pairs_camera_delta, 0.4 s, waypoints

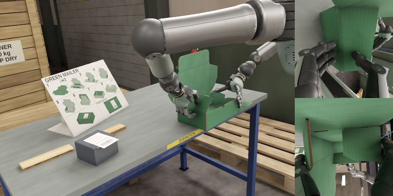R 383 8 1360, -63 68 -38, 65 19 -73, 126, tips 0 -95 132, 23 85 140, 0 87 139, -23 86 139. L 199 40 1182, 50 44 74, 55 -82 12, 36, tips 0 26 144, 23 -27 146, 0 -27 147, -23 -28 146. Base. Camera 541, -8 -94 -33

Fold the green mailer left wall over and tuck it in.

R: position x=-1 y=+1 z=+0 rotation rx=+0.0 ry=+0.1 rz=+0.1 grip=-1 thumb thumb_x=+0 thumb_y=-1 thumb_z=-1 index index_x=+0 index_y=+3 index_z=-1 middle middle_x=+0 middle_y=+2 middle_z=-2 ring ring_x=+0 ring_y=+2 ring_z=-2 | L: position x=+12 y=+21 z=+14 rotation rx=-7.0 ry=-3.7 rz=+7.0 grip=-18 thumb thumb_x=+0 thumb_y=-11 thumb_z=-3 index index_x=+0 index_y=+7 index_z=-1 middle middle_x=+0 middle_y=+7 middle_z=-1 ring ring_x=+0 ring_y=+7 ring_z=-1 | base forward=+0 left=+0 turn_left=+0.0
